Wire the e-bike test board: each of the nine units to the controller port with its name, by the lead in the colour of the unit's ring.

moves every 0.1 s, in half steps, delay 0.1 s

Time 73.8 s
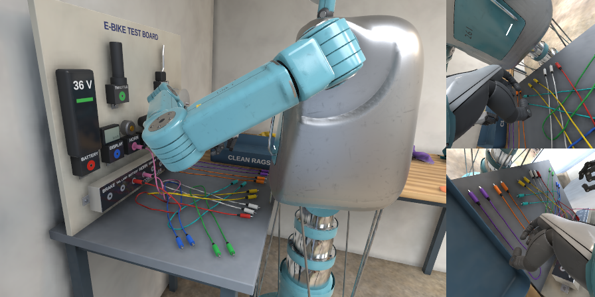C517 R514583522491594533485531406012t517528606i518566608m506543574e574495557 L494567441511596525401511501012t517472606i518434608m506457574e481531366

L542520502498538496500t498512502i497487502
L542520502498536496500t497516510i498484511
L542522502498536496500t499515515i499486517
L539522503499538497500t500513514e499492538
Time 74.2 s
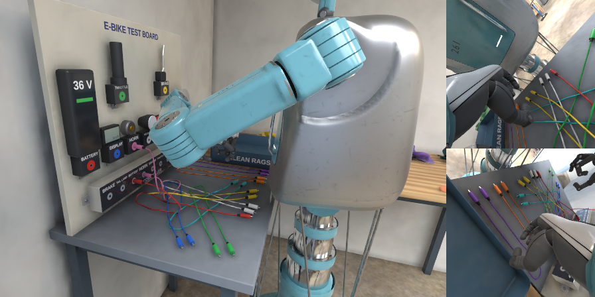C517 R514583522491594533485531406012t517528606i518566608m506543574e574495557 L504572441521596519406514531039t515489616i515414619m506457574e483533374

L539522503499538497500t503508508i501496506e490476539
L537524503498538496500t501503503i500498501e495476543
L537526503498536496500t500501501e510500546
L537526503498536499500i500499500e520514545
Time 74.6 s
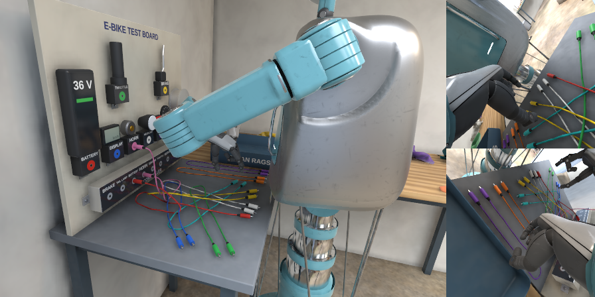C517 R514583522491594533485531406012t517528606i518566608m506543574e574495557 L512577441528596511419517556048t516497625i515410625m506457574e482530384

L538526501498538499500t499500500
L537526503497538498500
L537528503497538498500
L534528504498538499500
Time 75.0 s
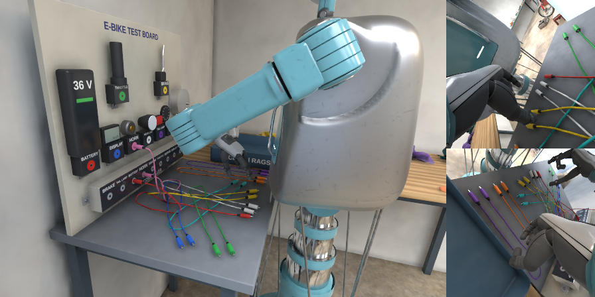C517 R514583522491594533485531406012t517528606i518566608m506543574e574495557 L520582441531595502435519574049t515497625i515409625m506457574e488532394

L533530505498536499500
L533530505496536499500
L531530504496536499500
L527526504498532499500
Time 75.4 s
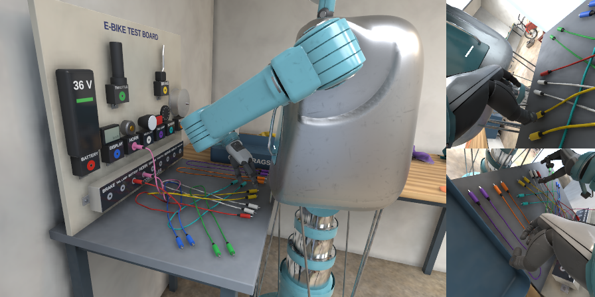C517 R514583522491594533485531406012t517528606i518566608m506543574e574495557 L527588442531595492458522588049t515497625i515409625m506457574e495534404

L522522503500526500500
L513512502500516500500
hold
hold
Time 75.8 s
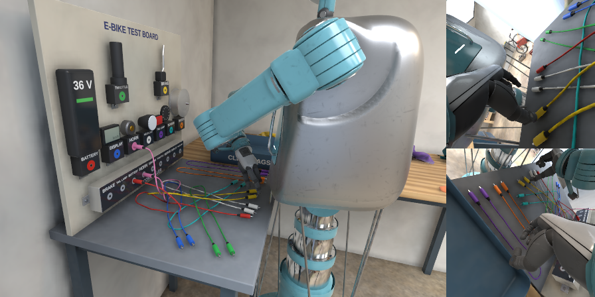C517 R514583522491594533485531406012t517528606i518566608m506543574e574495557 L530592442529595486473522594049t515497625i515409625m506457574e499535408

hold
L501518496
L500536493499498502500
L499536494
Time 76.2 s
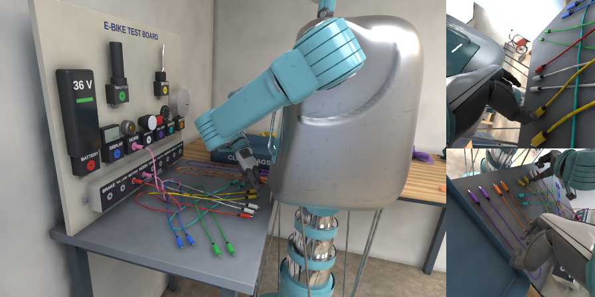C517 R514583522491594533485531406012t517528606i518566608m506543574e574495557 L530596441529595486472523593049t515497625i515409625m506457574e500536407

L499526497
L504516491
L505506482
L506494485503500499500
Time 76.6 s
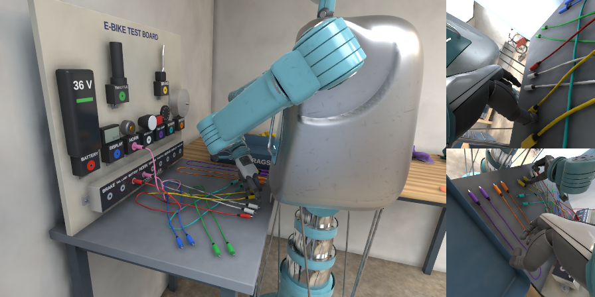C517 R514583522491594533485531406012t517528606i518566608m506543574e574495557 L531599439529595486472522593050t515498624i515409625m506457574e500538406

L504484493506500499500t501498499i500503496e495510479
L507482512517498497500t501494494i500509488
L511488527528498495500t501489486i501512483
L510494531531500494500t500489484i501510487
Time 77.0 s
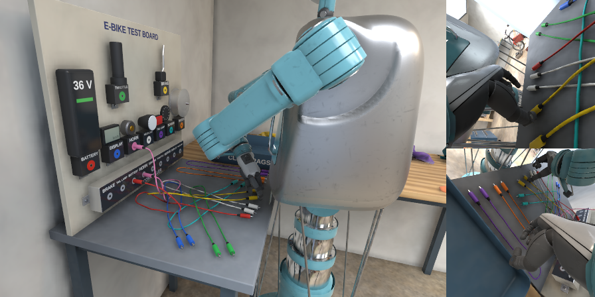C517 R514583522491594533485531406012t517528606i518566608m506543574e574495557 L533596441531595498471512595037t516490619i516420614m506457574e498539402

L508496527527500496500t500491488i501509494
L504498515t501489494i501510499
L501498506506500499500t501491498i501505500
Li501505500
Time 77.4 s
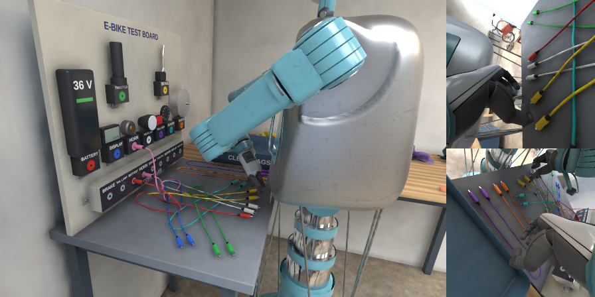C517 R514583522491594533485531406012t517528606i518566608m506543574e574495557 L534596446532594509472500596019t517478607i517431608m506457574e497539400

Lt500498499i500502499
Lt500496498i501510496m500500498
Lt500501500i500502500m500500501
Lt501498500m500500501
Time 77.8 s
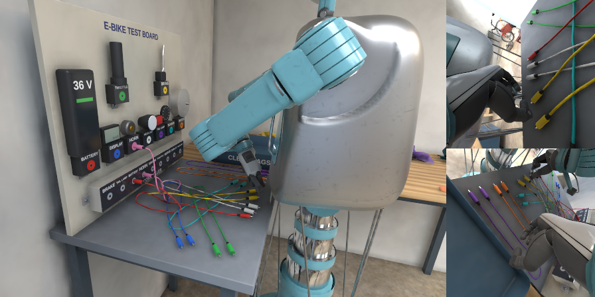C517 R514583522491594533485531406012t517528606i518566608m506543574e574495557 L534596446533594510472500596011t517474606i518437606m506457573e497539400

L500502500t501494499i501504499m500500499
L493514500500502500500t500498500i500499500m500499500
L487528501500504500500
L486538500500504500500m500500501
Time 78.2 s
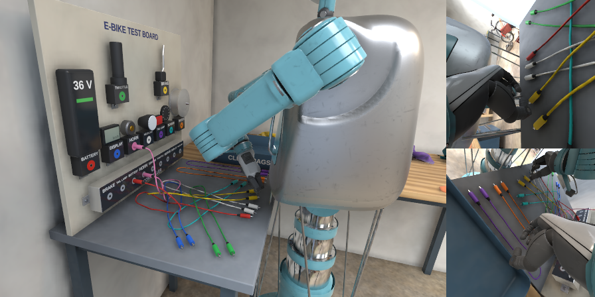C517 R514583522491594533485531406012t517528606i518566608m506543574e574495557 L532599446533594509473500596010t518471606i518436607m506456574e497539400

L487540501500504500500
L492534502
L497524501
L500514500
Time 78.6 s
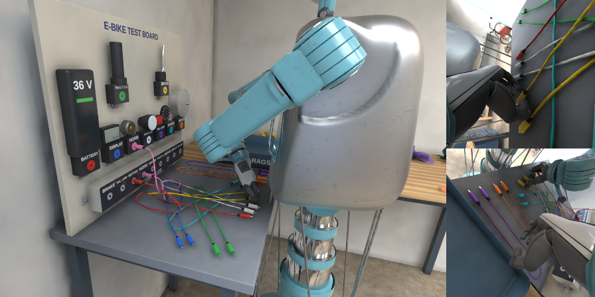C517 R514583522491594533485531406012t517528606i518566608m506543574e574495557 L531606446533594508475500597011t517472606i518435607m506456574e500541401

hold
Li500499501
Lt500498500i500501501
Lt500496500i500504501
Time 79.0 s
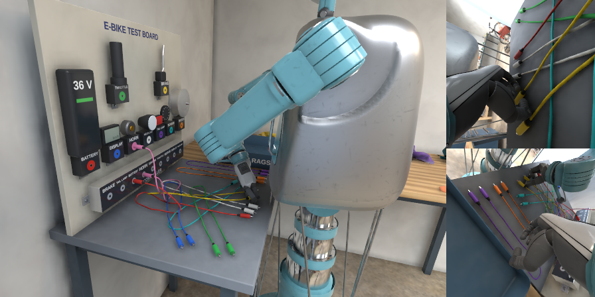C517 R514583522491594533485531406012t517528606i518566608m506543574e574495557 L531606446533594508475500597011t517472606i518435607m506456574e500541401

hold
Lt500496500i500504501
Li500504501
Li500504501
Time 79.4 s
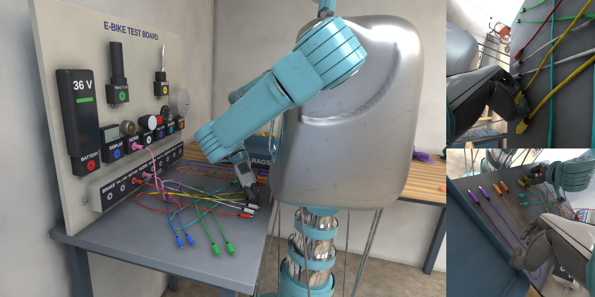C517 R514583522491594533485531406012t517528606i518566608m506543574e574495557 L531606446533594508475500597004t517467606i518439607m506457574e500541401

Lt500498500i500504501
Lt500498500i500504501
Lt500499499i500502499
Lt502490494i502510494m500500498
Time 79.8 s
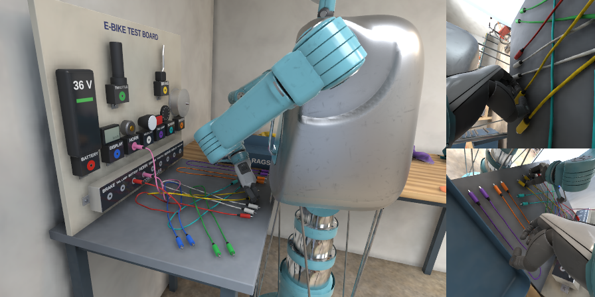C517 R514583522491594533485531406012t517528606i518566608m506543574e574495557 L531606446533594508475500597002t517466606i518441607m506457574e500541401

Lt503482488i504517488m500500497
Lt503479487i504519487m500500497
L498500499t502479487i504520487m500500497
L498494499t502480488m500500497
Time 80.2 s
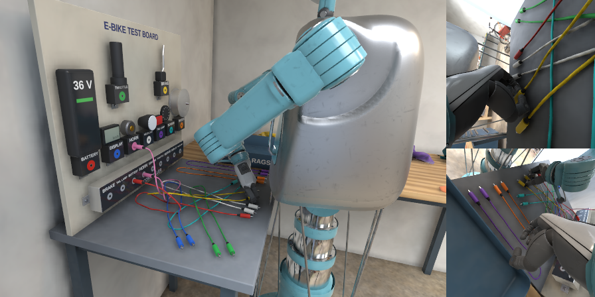C517 R514583522491594533485531406012t517528606i518566608m506543574e574495557 L531606446533594509475500597000t518463604i519442606m506456571e500541401

L498484499i504521487m500500497
L492474497500494500500t502483491i503518489m500500497
L486464493500486500500t502487493i503515491m500500497
L473450486500476500500t502491495i502511493m500500497
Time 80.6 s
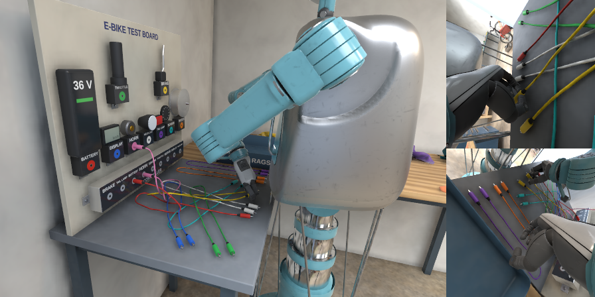C517 R514583522491594533485531406012t517528606i518566608m506543574e574495557 L528600445532594511468500595000t517464605i518442608m507456566e497540399

L462440481500468500500t502492496i502510494m500500497e450474452
L456444480500464500500t501491495i502511493m500500497e444464447
L456452480498462499500t502488494i502513492m500499498e453470444
L454464479499460497500t502485492i503515490
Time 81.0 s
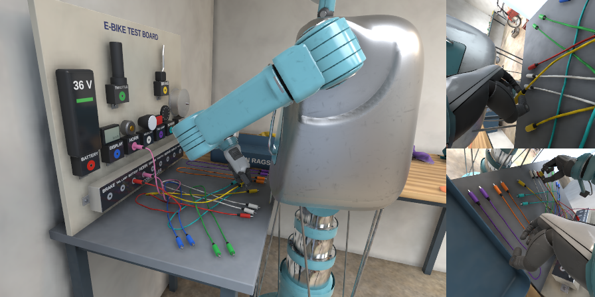C517 R514583522491594533485531406012t517528606i518566608m506543574e574495557 L520589441528594518447500585000t518464605i518443607m507456563e486534388

L454472479501460498500m500499499
L455478477500462500500t502488494i503513492
L455484477500462500500t501492496i501510494
L454490479500462500500
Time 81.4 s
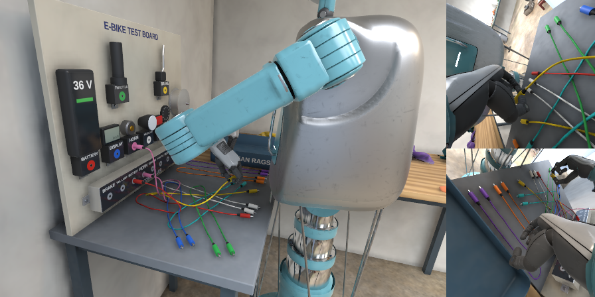C517 R514583522491594533485531406012t517528606i518566608m506543574e574495557 L510584437522594526425500566000t518464605i518443607m507455562e482533374

L454494479498460499500
L455494477498462499500
L455496477500462500500
L454496479500462500500
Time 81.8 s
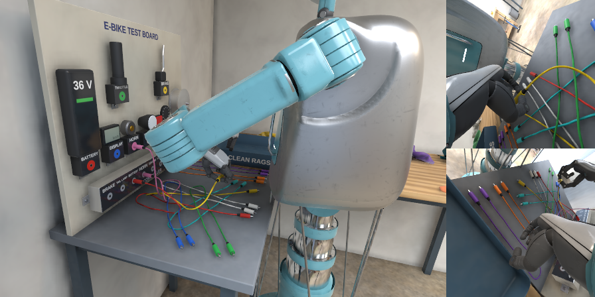C517 R514583522491594533485531406012t517528606i518566608m506543574e574495557 L499583432513594531408500538001t518465605i518443607m507455562e482532362

L456496480500460500500
L456494480500460500500
L455494477502462501500
L454496476500462500500
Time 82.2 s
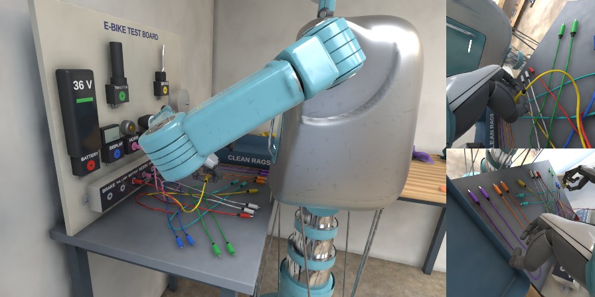C517 R514583522491594533485531406012t517528606i518566608m506543574e574495557 L490582428505594534401500513001t518465605i518443607m507455562e483531351

L455496477500460500500
L454496479500460500500
L454496479500462500500
L455496477500462500500
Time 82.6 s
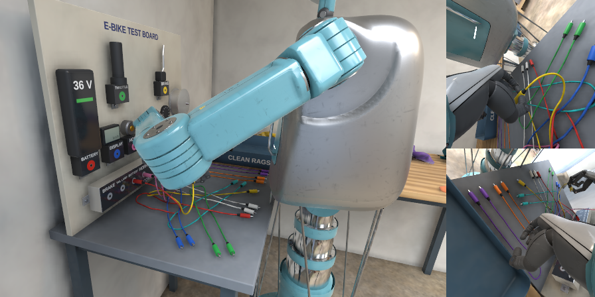C517 R514583522491594533485531406012t517528606i518566608m506543574e574495557 L480581423495594533401500484001t518465605i518443607m507455562e485530342

L455494477502460501500
L454494479502460501500
L454496479500462500500
L454496476500462500500
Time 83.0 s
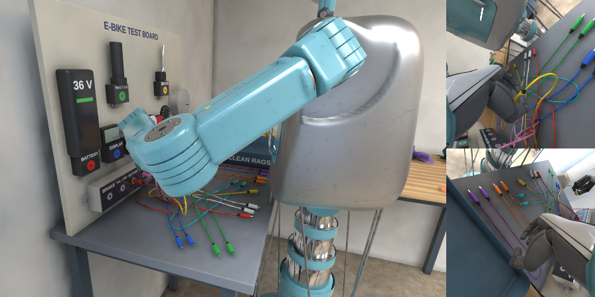C517 R514583522491594533485531406012t517528606i518566608m506543574e574495557 L470580418486594531410500457001t518465605i518443607m507455562e487528335

L455496477500462500500
L455494477500460500500
L455494477500460500500
L454494479500462500500
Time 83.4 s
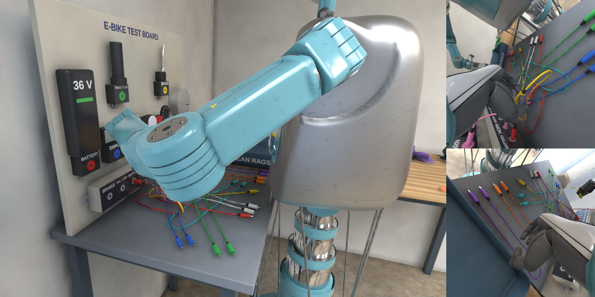C517 R514583522491594533485531406012t517528606i518566608m506543574e574495557 L460579413478594525426501432001t518465605i518443607m507455562e490526329

L454496479499462502500
L455496477499460502500
L455496477500460500500
L453504480501462498500
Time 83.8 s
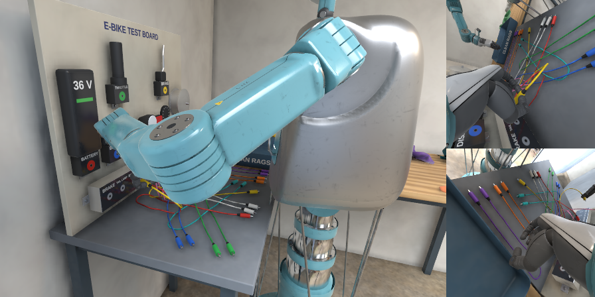C517 R514583522491594533485531406012t517528606i518566608m506543574e574495557 L450578408471594517449500414001t518465605i518443607m507455562e492525325

L446512483498462496500
L445530492496468492500
L448544501495478489500t500492497i502510493e479510539
L463548509496488488500t501491496i503511492
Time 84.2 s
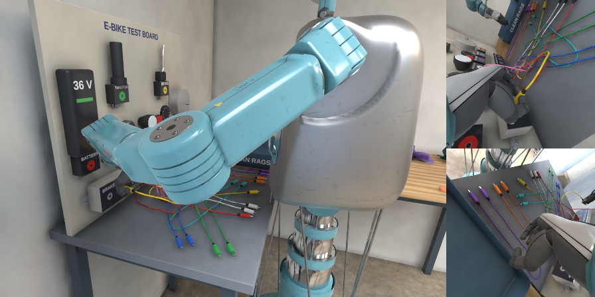C517 R514583522491594533485531406012t517528606i518566608m506543574e574495557 L439584405474596509470500405001t518465605i518443607m507455562e490526329

L474540509496496488500t501488495i503513491
L488526507
Lt501492497i498509494
Li501510494
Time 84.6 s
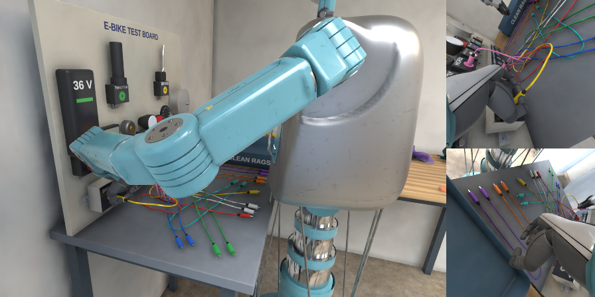C517 R514583522491594533485531406012t517528606i518566608m506543574e574495557 L435590407479597507471500404001t517465606i519443607m507455562e487528335

hold
hold
hold
L496502502502496508500
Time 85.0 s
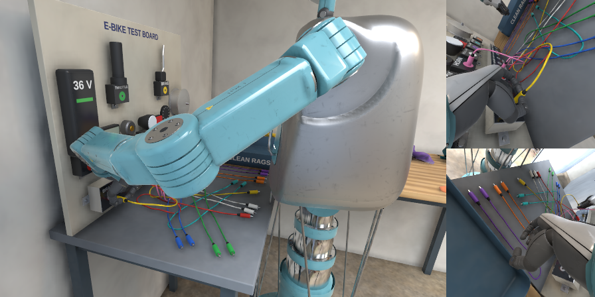C517 R514583522491594533485531406012t517528606i518566608m506543574e574495557 L435590407479597507471500404001t517465606i521443607m507455562e487528335

L493504503505490518500
L493506503505490521500
L493504503507490519500
L492502504504494512500t502491496
